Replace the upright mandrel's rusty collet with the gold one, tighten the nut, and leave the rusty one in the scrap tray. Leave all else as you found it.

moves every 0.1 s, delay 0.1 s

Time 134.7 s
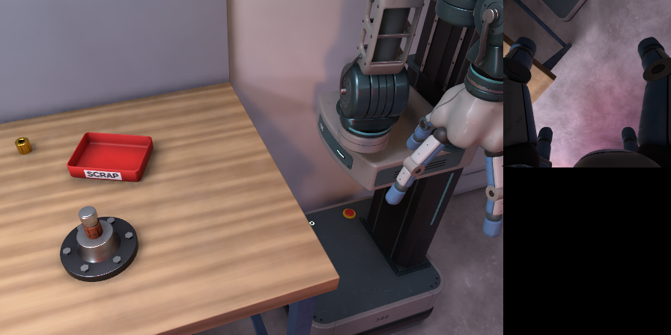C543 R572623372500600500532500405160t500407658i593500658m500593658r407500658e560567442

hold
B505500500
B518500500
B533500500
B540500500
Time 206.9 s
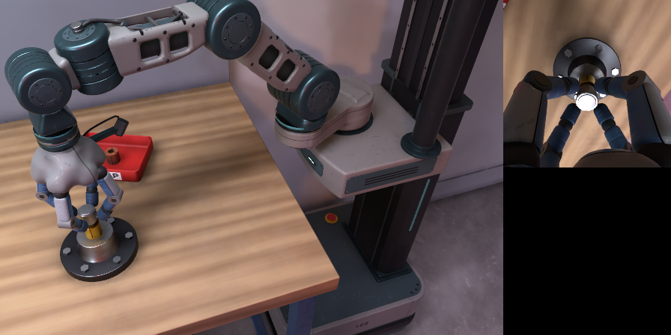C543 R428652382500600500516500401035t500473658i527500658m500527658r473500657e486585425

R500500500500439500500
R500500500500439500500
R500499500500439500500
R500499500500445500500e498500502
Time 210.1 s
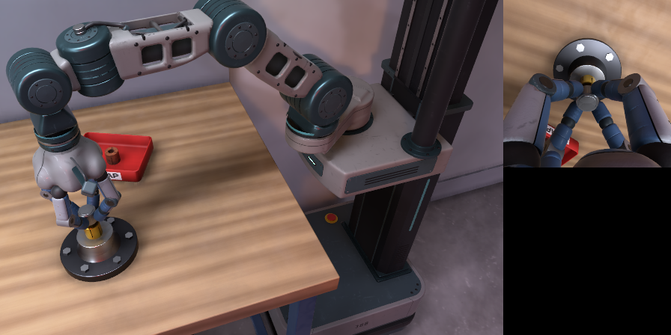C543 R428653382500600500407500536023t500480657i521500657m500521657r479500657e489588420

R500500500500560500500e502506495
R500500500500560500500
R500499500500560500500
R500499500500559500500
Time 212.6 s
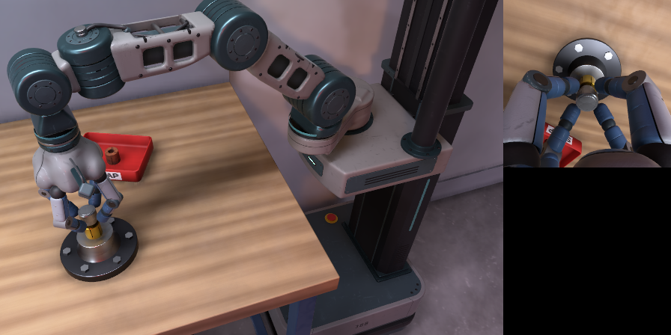C543 R428653382500600500400500497035t500473657i527500658m500527657r473500657e490588420

R500500500500439500500
R500499500500439500500
R500499500500439500500
R500500500500440500500
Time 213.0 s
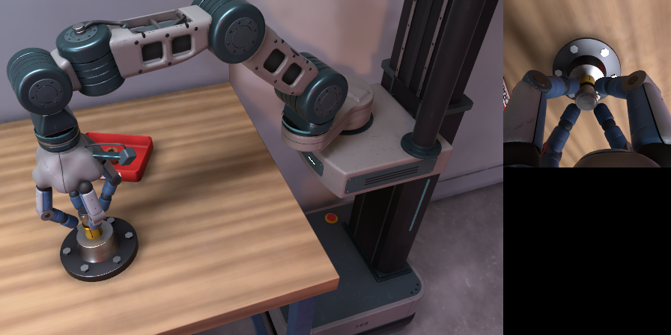C543 R428653382500600500440500420035t500473657i527500658m500527657r473500657e488586422

R500500500500440500500
R500500501500439500500
R500500501501439500500
R500500500501439500500
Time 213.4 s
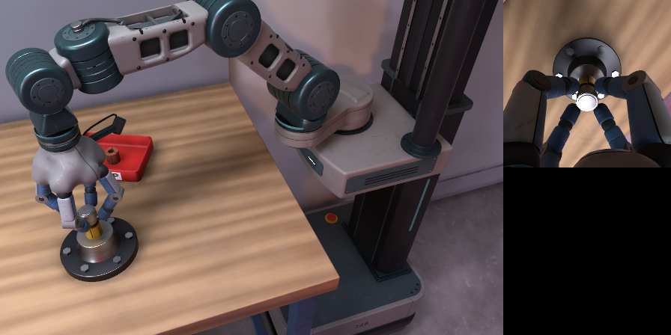C543 R428653382500600500525500403035t500473657i527500658m500527657r473500657e487585424

R500500499500439500500
R500500500500439500500
R500499501500440500500e498500503
R500500500500444500500
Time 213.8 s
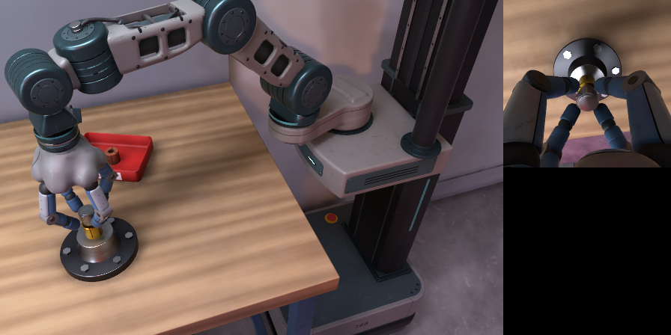C543 R428653382500600500591500459035t500473657i527500658m500527657r473500657e485585426

R500500499500464500500
R500500500500486500500
hold
hold
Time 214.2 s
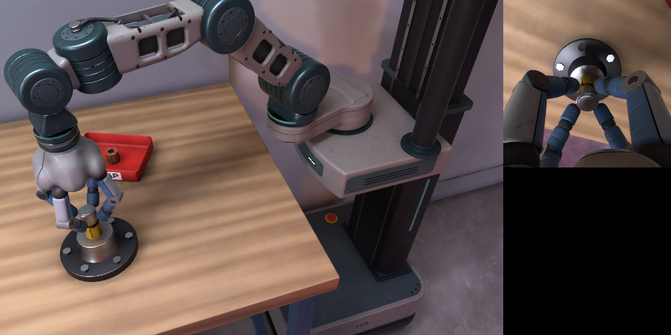C543 R428653382500600500600500490035t500473657i527500658m500527657r473500657e485585427

R500500500500502500500t500505500i494500500m500495500r504500500
R500500501500503500500
R500500500500503500500t500505500i494500500m500495500r504500500
R500499500500503500500i499500500m500495500r504500500
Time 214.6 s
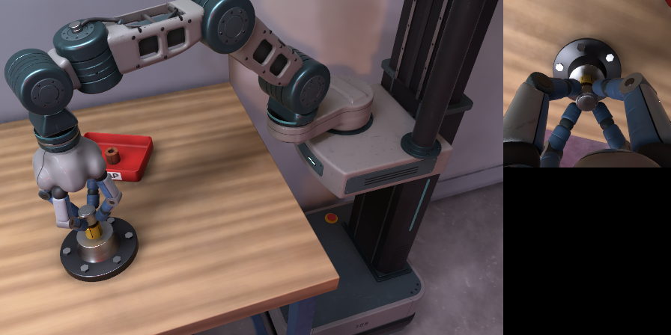C543 R428653382500600500599500487027t500477658i523500658m500523658r476500657e485585427

R500500500500504500500t500499500m500500499r505500500
R500500500500507500500t500503499i493500498m500495498r503500499
R500500500500517500500t500508496i486500494m500488494r509500495
R500500500500529500500t500511495i483500492m500485493r513500493
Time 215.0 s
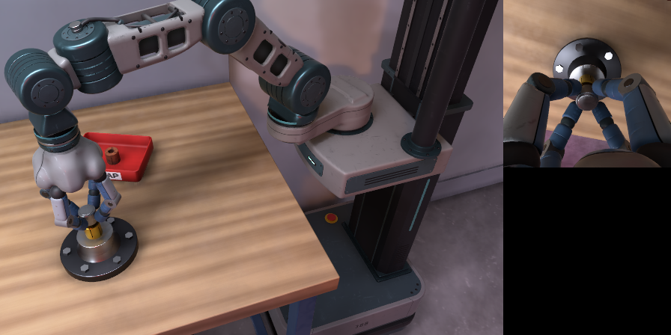C543 R428653382500600500597500474025t500478657i522500658m500522657r478500657e485585426

R500500500500543500500i483500491m500485493r514500493
R500500500500554500500t500511495i481500491m500483492r515500493
R500499500500559500500t500512495i480500490m500481491r517500492
R500499500500559500500t500513494i479500489m500480490r518500491
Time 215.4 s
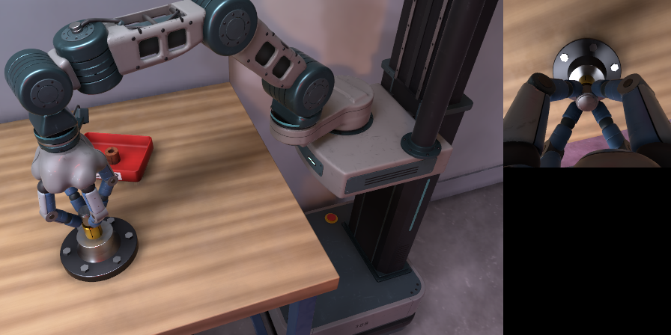C543 R428653382500600500554500416024t500479657i521500658m500521657r478500657e486585425

R500499500500559500500
R500499500500560500500
R500499500500560500500
R500499500500560500500e505503493
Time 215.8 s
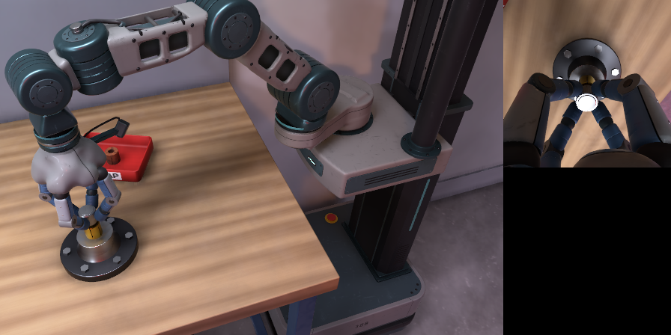C543 R428653382500600500471500404023t500479657i521500658m500521657r479500657e487586423

R500499500500560500500
R500499500500559500500
R500499500500559500500
R500499500500560500500
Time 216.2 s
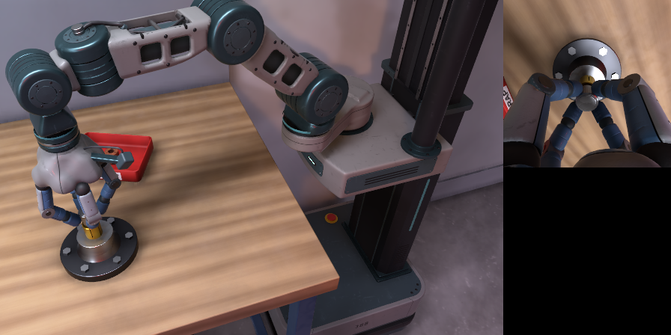C543 R428653382500600500408500461023t500479657i521500658m500521657r479500657e489587421

R500499500500560500500
R500499500500559500500
R500499500500559500500e504506495
R500499500500560500500
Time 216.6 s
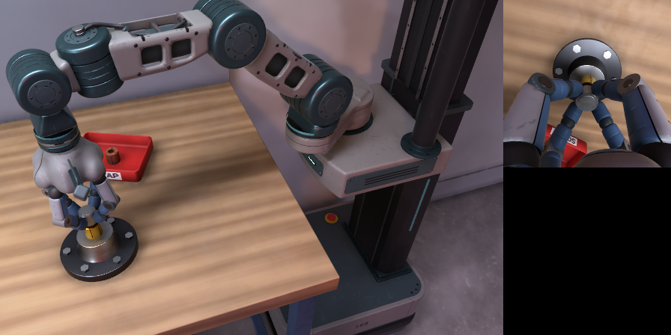C543 R428653382500600500411500546023t500479657i521500658m500521657r478500657e490589419

R500499500500560500500
R500499500500559500500
R500499500500559500500
R500499500500560500500e503507496
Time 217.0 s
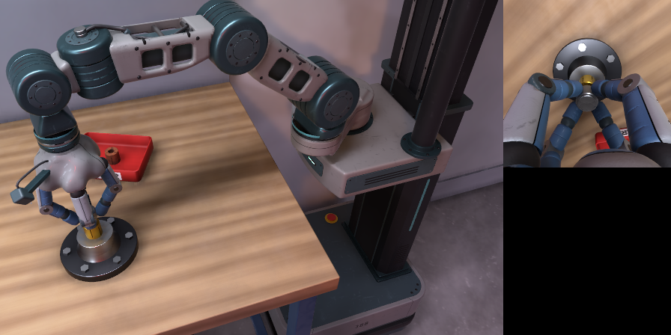C543 R428653382500600500478500598023t500479657i521500658m500521657r479500657e490590419

R500499500500560500500
R500499500500556500500
R500499500500535500500
R500499500500513500500
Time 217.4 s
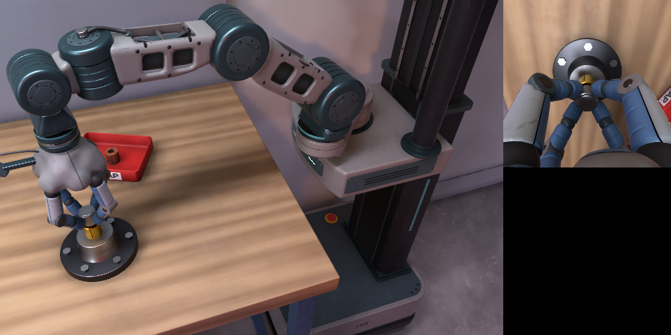C543 R428653382500600500549500587023t500479657i521500658m500521657r479500657e491592418

Rt500510495i482499491m501484492r515499492
Rt500508497i485499493m501487494r512499494
Rt500506498i488499495m501490496r509499496
R500499500500498500500t500502499i496500498m500496498r503500498
R500499500500495500500t500499500i501500500m500501500r499500500
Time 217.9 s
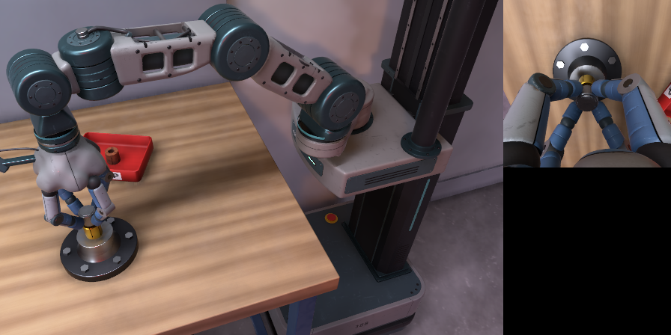C543 R428653382500600500551500586024t500478657i521500658m500522657r478500657e491592418

R500500500500487500500t500497500i503500500m500503500r497500500
R500500500500477500500t500496500i503500500m500503500r497500500
R500500500500461500500
R500500500500447500500i503500500m500502500
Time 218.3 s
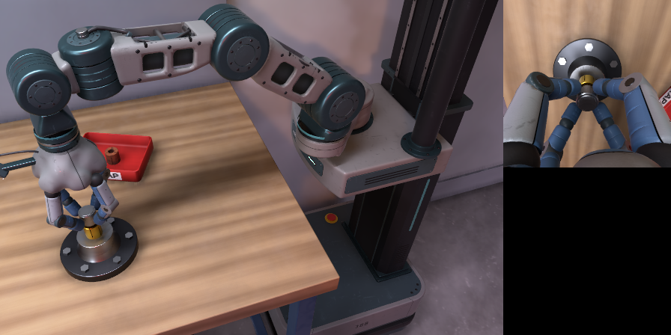C543 R428653382500600500527500596031t500475657i525500658m500525658r475500657e490592418

R500500501500441500500r499500500e500495503
R501500501500439500500
R500500501500439500500i501500499
R500500500500439500500
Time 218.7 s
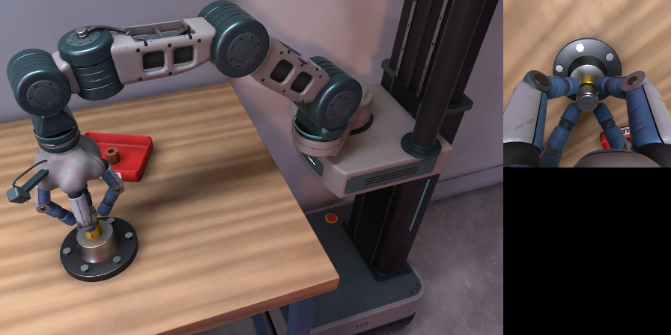C543 R428653382500600500444500583034t500474657i527500658m500526658r474500657e490590418

R500500500500439500500
R500500501500439500500
R500499500500439500500
R500500500500439500500
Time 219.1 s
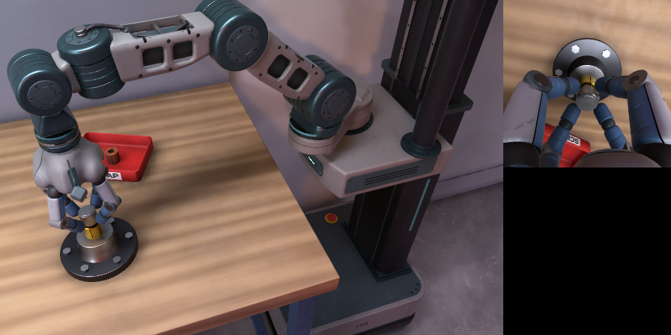C543 R428653382500600500400500508034t500474657i527500657m500527658r474500657e490588420

R500500500500439500500
R500500500500440500500
R500500500500440500500
R500500500500439500500
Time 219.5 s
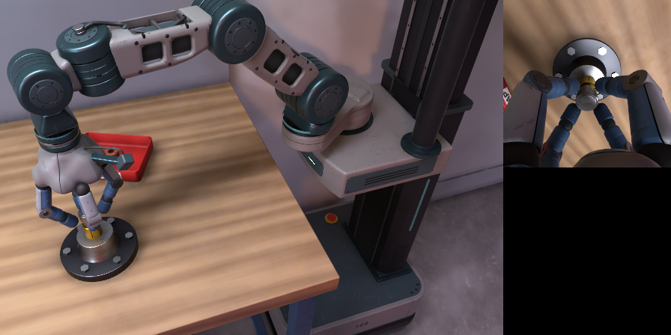C543 R428653382500600500431500427034t500474657i527500657m500527658r474500657e488586422

R500499500500439500500
R500500500500439500500
R500500500500439500500e498500501
R500500501500439500500
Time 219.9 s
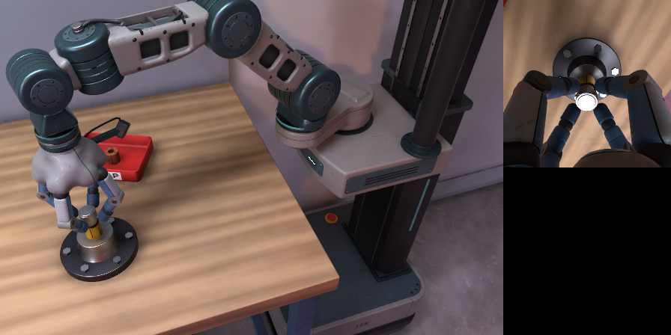C543 R428653382500600500514500401034t500474657i527500657m500527658r474500657e487585424

R501500500500439500500
R500500500500440500500
R499500500500440500500
R500500500500443501500
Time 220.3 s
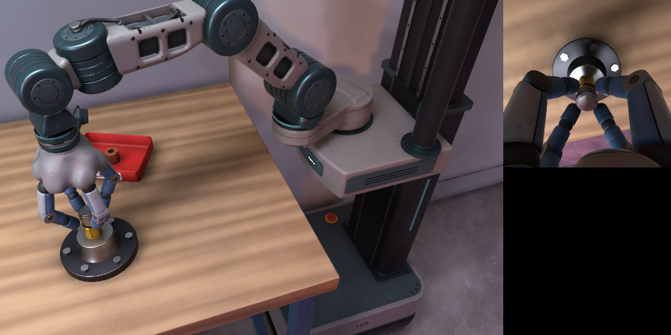C543 R428653382500600500586500449034t500474657i527500657m500527658r474500657e485585426

R500500501500464501500
R500499501500486500500
hold
R500500500
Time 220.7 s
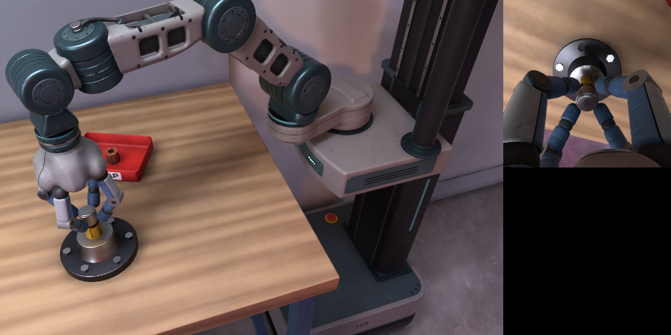C543 R428653382500600500600500491034t500474657i527500657m500527658r474500657e485585427

R500500500500501500500t500505500i496500500m500494500r504500500
R500500500500502500500
R500500500500503500500t500505500i496500500m500494500r504500500
R500500501500503500500t500499500i496500500m500499500r504500500
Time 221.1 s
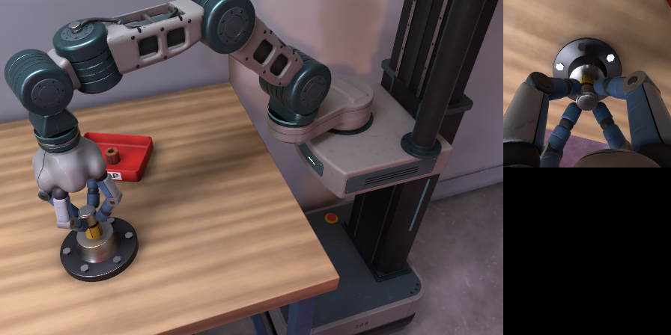C543 R428653382500600500599500489026t500477658i524500657m500523658r477500657e485585427

R500500500500503500500t500499499i496500500r504500500
R500500500500504500500t500501500i499500500m500497499r501500500
R500500500500506500500t500507498i493500497m500490496r507500497
R500500500500517500500t500511496i486500493m500483492r514500493
